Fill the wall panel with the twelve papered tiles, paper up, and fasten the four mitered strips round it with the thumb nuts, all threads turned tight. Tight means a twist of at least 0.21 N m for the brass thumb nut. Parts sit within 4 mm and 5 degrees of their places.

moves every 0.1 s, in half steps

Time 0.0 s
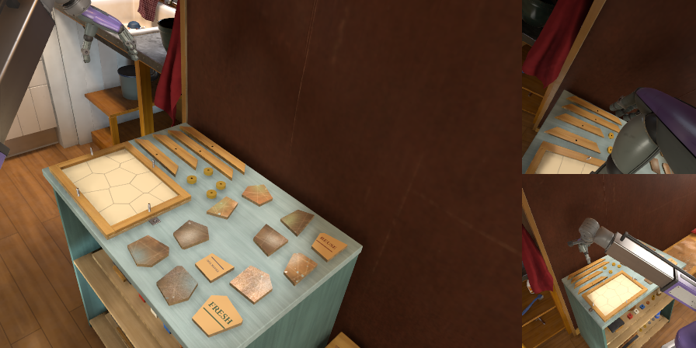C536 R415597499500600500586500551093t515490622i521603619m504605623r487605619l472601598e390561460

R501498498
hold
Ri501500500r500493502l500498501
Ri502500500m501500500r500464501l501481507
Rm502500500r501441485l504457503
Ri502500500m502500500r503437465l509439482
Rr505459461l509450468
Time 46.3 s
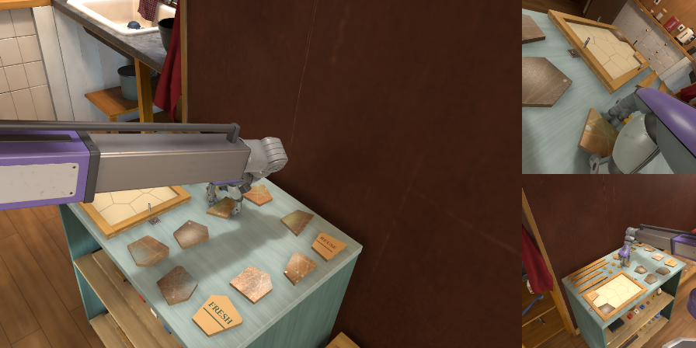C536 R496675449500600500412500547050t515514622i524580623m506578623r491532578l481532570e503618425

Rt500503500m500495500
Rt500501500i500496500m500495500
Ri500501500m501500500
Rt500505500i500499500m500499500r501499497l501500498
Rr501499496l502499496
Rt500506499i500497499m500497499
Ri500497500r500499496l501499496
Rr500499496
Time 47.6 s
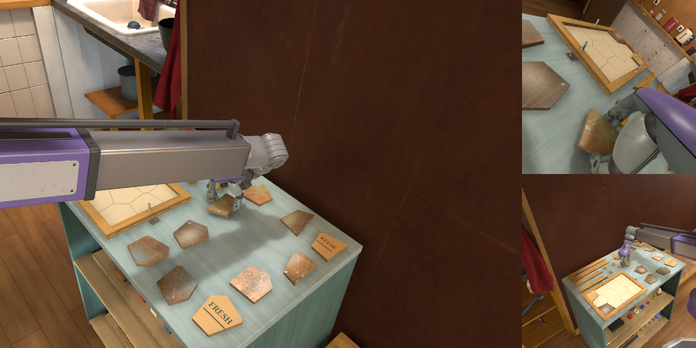C536 R496671449500600500412500547047t515515622i524578623m507576623r492530572l482531564e503616425

R470428504501536503500
R451432507503556503500
R439450511505570504500
R434470511507576505500
R432484512507578503500
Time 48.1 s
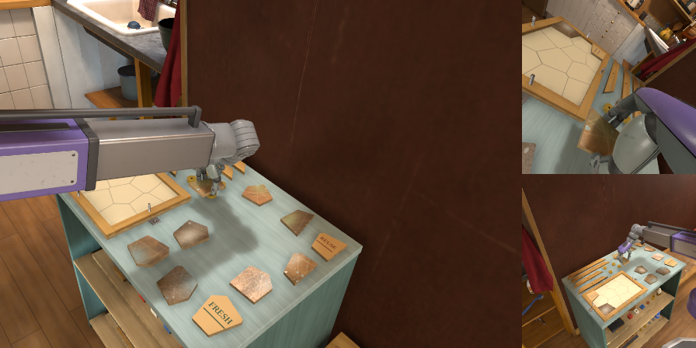C536 R483659452498600503448496585047t515515622i524578623m507576623r492530572l482531564e485604414

R432492512507580503500
R430496511508582501500
R432500512508580501500
R430500511507580499500
R432500510507578499500
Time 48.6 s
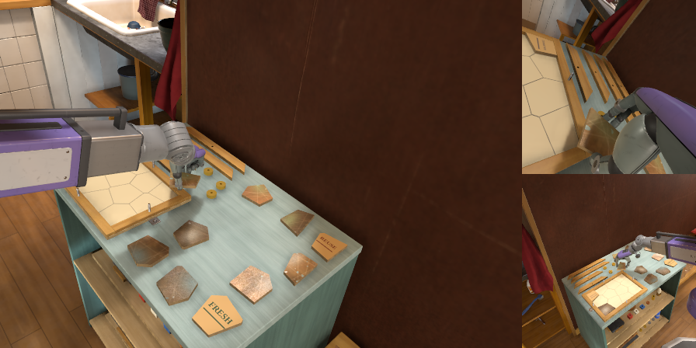C536 R466658456501600509514491599047t515515622i524578623m507576623r492530572l482531564e452604406

R437500510506572496500
R442500512506566496500
R450502511506556496500
R461508509506544496500
R472518505503532497500
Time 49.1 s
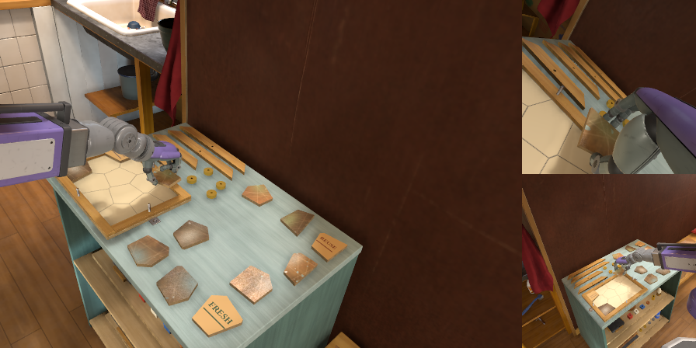C536 R455659458509599512558485580047t515515622i524578623m507576623r492530572l482531564e426605407

R484518502503520499500
R492512499
R498502499
hold
hold
Rt501505500m499496500r500500498l501500500
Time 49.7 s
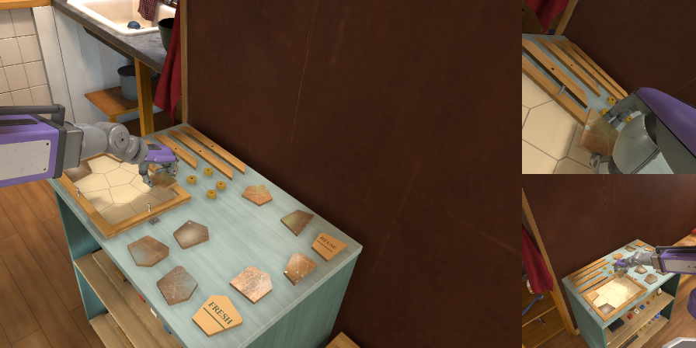C536 R453662459509599512563485576047t515515622i524578623m507576623r492530572l482531564e422608409

hold
R502500496
hold
hold
hold
R501524498500498500500
